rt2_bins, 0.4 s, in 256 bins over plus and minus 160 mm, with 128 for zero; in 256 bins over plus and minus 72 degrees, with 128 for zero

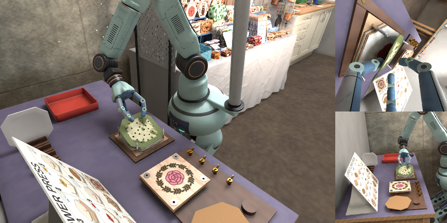R 322 62 87, 1 78 -62, 1 62 78, 39, tips 0 -27 147, 24 14 147, -25 14 147. Base. Camera 690 650 560, -56 -62 -54, -75 66 1

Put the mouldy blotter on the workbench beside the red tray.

0 127 125 125 128 128 128 212 128 134 128 123 126 128 132 125 128 128 128 128
